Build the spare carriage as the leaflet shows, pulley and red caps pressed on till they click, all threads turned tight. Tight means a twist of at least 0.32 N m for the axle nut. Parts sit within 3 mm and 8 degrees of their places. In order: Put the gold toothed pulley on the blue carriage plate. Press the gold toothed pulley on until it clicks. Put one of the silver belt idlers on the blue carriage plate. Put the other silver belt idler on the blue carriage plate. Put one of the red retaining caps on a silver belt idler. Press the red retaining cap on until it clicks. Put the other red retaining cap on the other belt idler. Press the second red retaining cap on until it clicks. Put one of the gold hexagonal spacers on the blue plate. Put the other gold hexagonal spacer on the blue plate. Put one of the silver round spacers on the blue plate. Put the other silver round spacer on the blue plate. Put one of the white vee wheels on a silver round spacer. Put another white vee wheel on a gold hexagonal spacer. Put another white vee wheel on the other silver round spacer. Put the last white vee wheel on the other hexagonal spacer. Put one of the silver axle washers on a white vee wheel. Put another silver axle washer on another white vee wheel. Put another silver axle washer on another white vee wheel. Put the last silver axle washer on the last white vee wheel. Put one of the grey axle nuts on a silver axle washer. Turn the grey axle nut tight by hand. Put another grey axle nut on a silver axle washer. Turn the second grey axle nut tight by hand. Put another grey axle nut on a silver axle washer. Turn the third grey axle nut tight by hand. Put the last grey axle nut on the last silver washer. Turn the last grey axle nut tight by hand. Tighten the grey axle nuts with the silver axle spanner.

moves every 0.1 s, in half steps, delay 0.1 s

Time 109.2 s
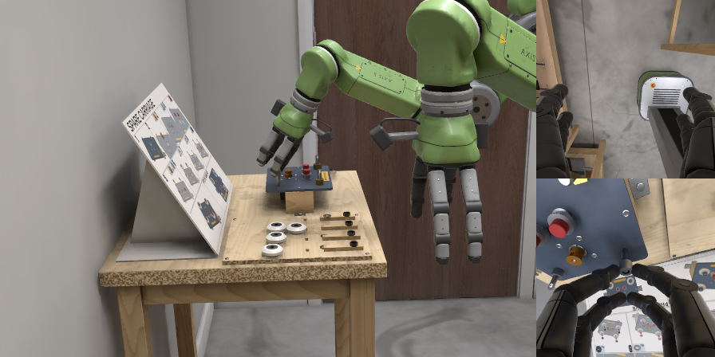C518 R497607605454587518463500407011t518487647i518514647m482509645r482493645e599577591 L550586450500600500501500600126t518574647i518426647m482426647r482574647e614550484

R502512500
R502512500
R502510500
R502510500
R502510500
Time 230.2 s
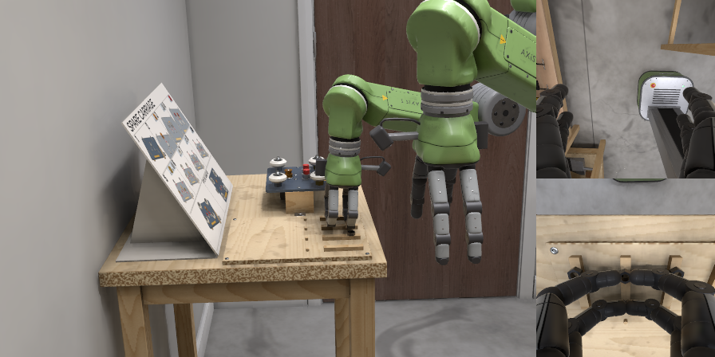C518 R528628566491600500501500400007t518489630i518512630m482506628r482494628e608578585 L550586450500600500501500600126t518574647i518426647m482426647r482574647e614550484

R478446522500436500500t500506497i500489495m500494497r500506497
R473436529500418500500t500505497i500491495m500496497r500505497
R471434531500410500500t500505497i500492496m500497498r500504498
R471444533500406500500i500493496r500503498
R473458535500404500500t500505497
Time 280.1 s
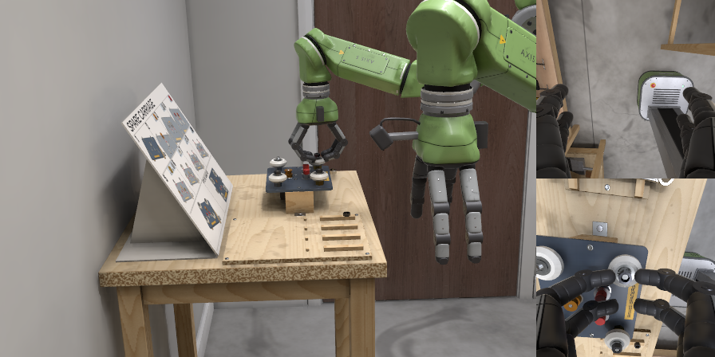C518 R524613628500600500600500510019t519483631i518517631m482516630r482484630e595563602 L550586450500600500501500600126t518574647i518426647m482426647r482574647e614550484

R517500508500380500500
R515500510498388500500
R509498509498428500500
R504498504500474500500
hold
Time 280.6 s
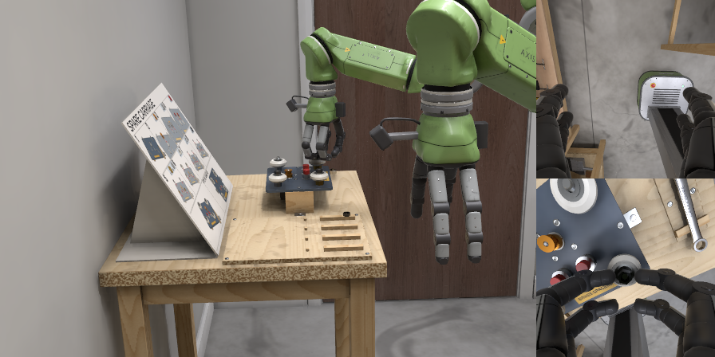C518 R527613630500600499548500588019t519483631i518517631m482516630r482484630e598560602 L550586450500600500501500600126t518574647i518426647m482426647r482574647e614550484

R502500500500500500500
hold
R502498500
Rt500504500i500497500m500498501r500502501
R502498500500502500500t500506500i500495500m500496501r500504501
R500498498500510500500i500495500m500495500r500505500
R497498494500538500500t500499500i500495500m500495500r500505500
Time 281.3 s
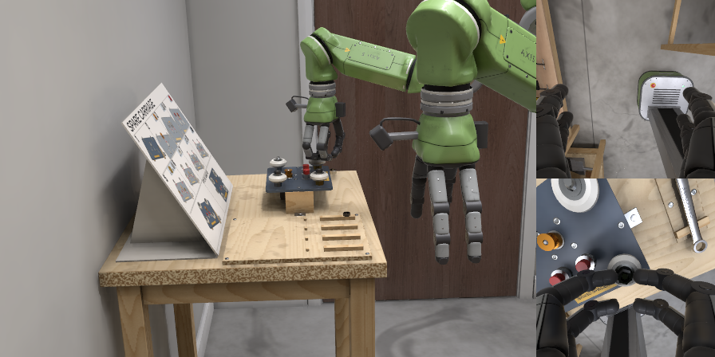C518 R527613630500600500547500588015t519485631i518516631m482516631r482485631e598560602 L550586450500600500501500600126t518574647i518426647m482426647r482574647e614550484

R495500492500570500500t500503497i500494496m500494496r500506496
R491500491500594500500t500509493i500485490m500487491r500513491
R487500491502606500500t500515490i500479484m500482486r500518486
R485498493502610500500t500512492i500482488m500488492r500512492
R486498497500612500500t500513493i500481489m500488494
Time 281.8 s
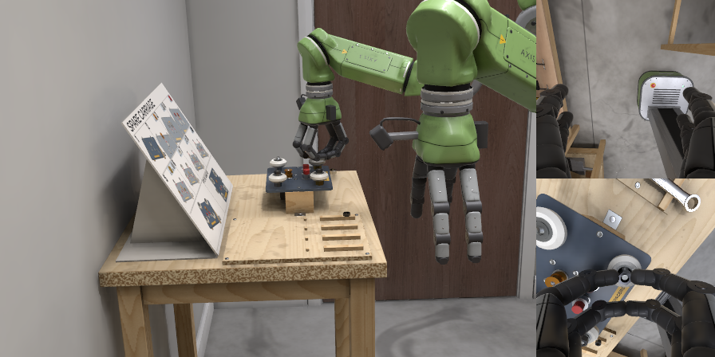C518 R525613628500600500591500541010t519487630i518513630m482506627r482494627e596563602 L550586450500600500501500600126t518574647i518426647m482426647r482574647e614550484

R484498502500614502500i500482489m500489494r500511494
R484498506500614500500t499512494i500483490m500490495
R487498507500614500500t499510494i500484490m500491495r500509495
R489498511500614500500t500509494i500485491m500493496r500508496
R491498513500614500500t500508496i500487493m500494497r500506497
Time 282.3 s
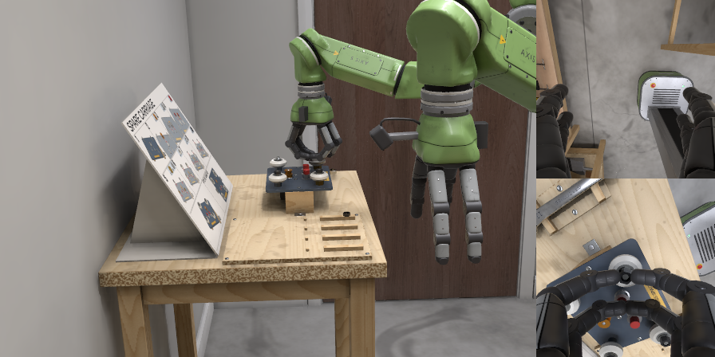C518 R521613628500600500582500443009t518488631i518513631m482506627r482494628e592565603 L550586450500600500501500600126t518574647i518426647m482426647r482574647e614550484

R493498515500612500500t500507496i500488494m500496498r500505498
R498498516500612500500t500506497i500490495r500504498
R502498518500614500500t500505497i500491495m500497498r500503498
R504498518500614500500m500498499
R508498517502614500500t500505497i500492496r500502499
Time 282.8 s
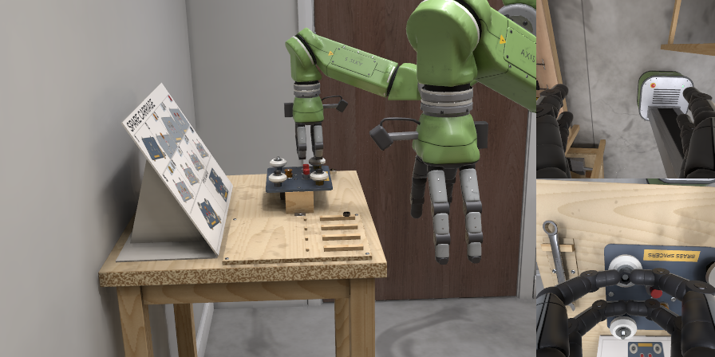C518 R519613632500600499492499400008t518488631i518512631m482506628r482494628e589566605 L550586450500600500501500600126t518574647i518426647m482426647r482574647e614550484

R512498515502612500500
R513498513500612500500m500498499
R517498510500614500500
R519498506500614500500t500504497
R518498502500612500500i500492496
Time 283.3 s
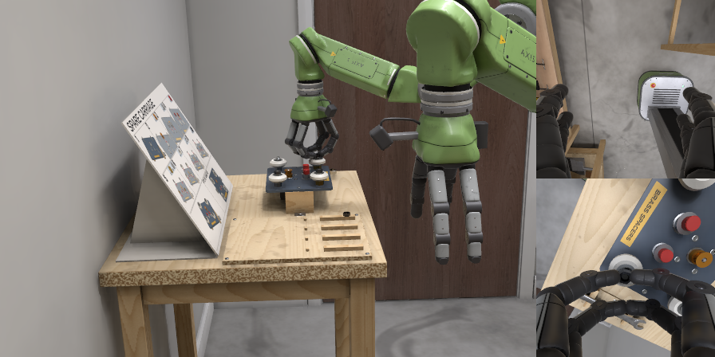C518 R521613636500600500410500456009t518488631i518512631m482506628r482494628e590569606 L550586450500600500501500600126t518574647i518426647m482426647r482574647e614550484

R520498500500612500500
R520498496500614500500
R517498492500614500500t500505497
R515498490500612500500
R513498489500604500500
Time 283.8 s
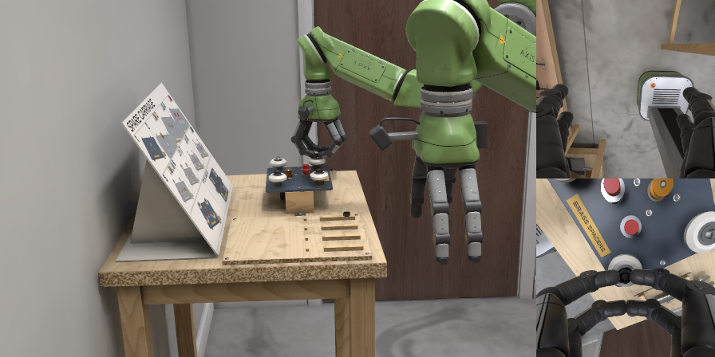C518 R526613636500600500416500555009t518487631i518512631m482507628r482494628e593572605 L550586450500600500501500600126t518574647i518426647m482426647r482574647e614550484

R509498491500568500500
R504498496500526500500
Ri499493496m500499499r500501499
Rt500503499i499496498m500501501r500499501
Rt500502499i500497499
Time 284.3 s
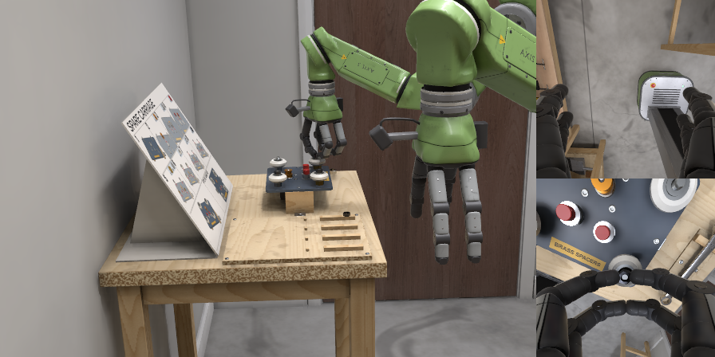C518 R527613634500600500454500589009t518487631i518512631m482507628r482493628e595573604 L550586450500600500501500600126t518574647i518426647m482426647r482574647e614550484

R502498500498496500500t500501499i500499499
R502500502498486500500t500500499i500500499m500500499r500500499
R499500506500448500500t500499500i500501500
R493498511500410500500t500498500i500502500m500502499r500498499
R489498511500390500500t500497500i500502500m500503500r500497500
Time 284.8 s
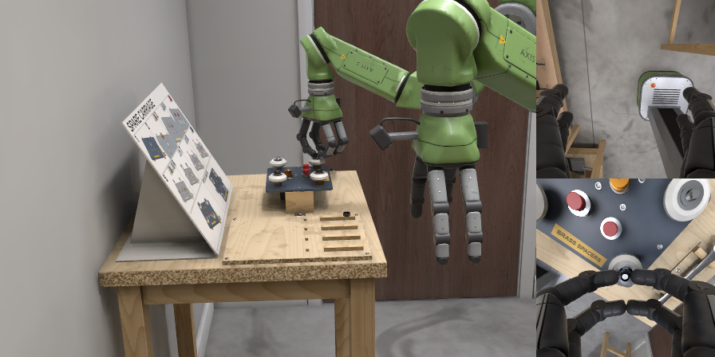C518 R527613635500600500433500574012t518486631i518513630m482508628r482493628e594573605 L550586450500600500501500600126t518574647i518426647m482426647r482574647e614550484

R487500507500386502500t500496499i500504500m500504500r500496500
R484498504500388502500i500504500
R484498500500388500500t500499500i500502500m500504500r500496500
R484498498500386500500m500504501r500496501
R485498493500386502500t500501500i500499500m500504502r500496502
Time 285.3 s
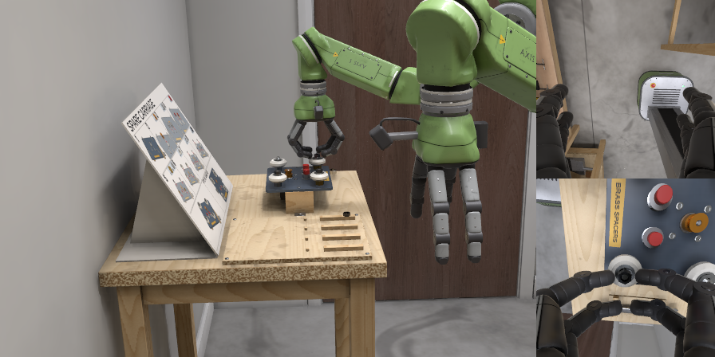C518 R522613636501600500402500480020t518482630i518518631m482513628r482488628e591570606 L550586450500600500501500600126t518574647i518426647m482426647r482574647e614550484

R489498491500388502500t500501500m500503502r500497502
R491498489500386500500
R492498485500386500500
R494498483500386502500r500499501
R498498482500388502500
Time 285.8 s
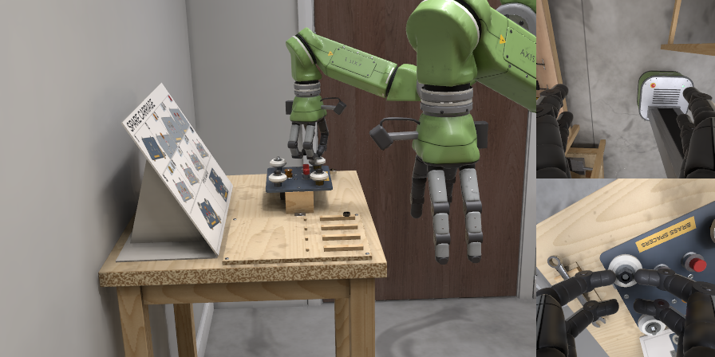C518 R519613633500600500468500405018t518483631i518517631m482516630r482484630e589567606 L550586450500600500501500600126t518574647i518426647m482426647r482574647e614550484

R502498484500388500500
R506498483500388500500
R510498483500386500500
R512500485500388500500
R513498489500388500500
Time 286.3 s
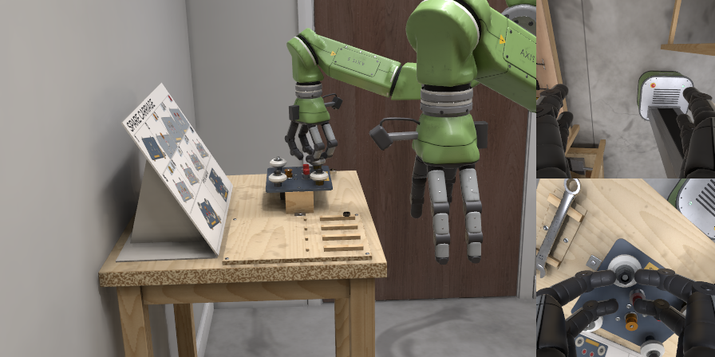C518 R520613629500600500565500424018t518483631i518517631m482516630r482484631e591566604 L550586450500600500501500600126t518574647i518426647m482426647r482574647e614550484

R515498492500388500500
R519498494500386500500
R520500498500386500500
R520498502498388500500
R519498504498388500500
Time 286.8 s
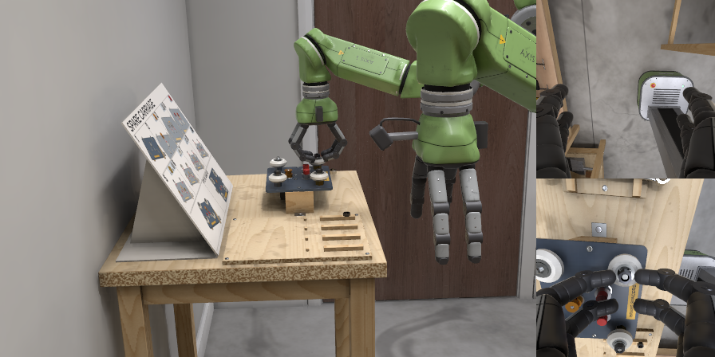C518 R524613628500600500599500517018t518483631i518517631m482516630r482484631e595564602 L550586450500600500501500600126t518574647i518426647m482426647r482574647e614550484

R517500508500388502500
R515500510500386502500
R511498513500394500500
R507498509500432500500
hold
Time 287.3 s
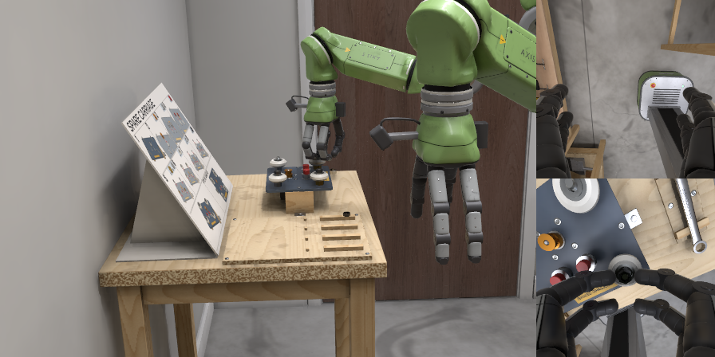C518 R527612630500600500541500591018t518483631i518517631m482516630r482484631e598561602 L550586450500600500501500600126t518574647i518426647m482426647r482574647e614550484

hold
hold
R502498500500502500500t500505500i500495500m500496501r500505500
R502498498500510500500
R499498494500538500500t500505500i500495500m500495500r500505500
R495500490500570500500t500500499i500498499m500498499r500502499
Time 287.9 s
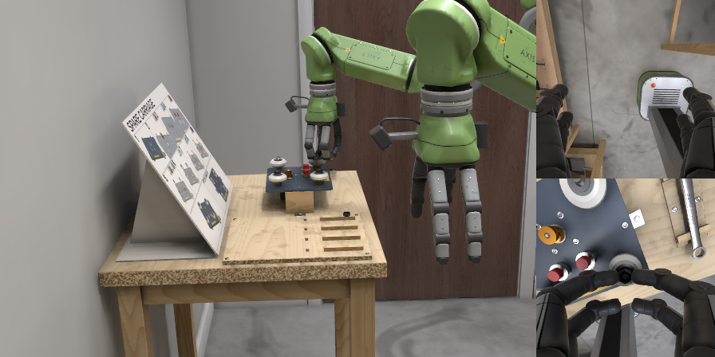C518 R527613630500600500543500590011t518487631i518513631m482513631r482487631e598561602 L550586450500600500501500600126t518574647i518426647m482426647r482574647e614550484

R491500489500594500500t500505496i500490494m500491494r500509494
R489500491500608500500t500511492i500482488m500484489r500516488
R485498491500616500500t500512492i500480487m500483488r500517488
R483496496500616500500t500509494i500486491m500491494r500509494
R484496500500616500500t500508495i500487492m500492495r500509495
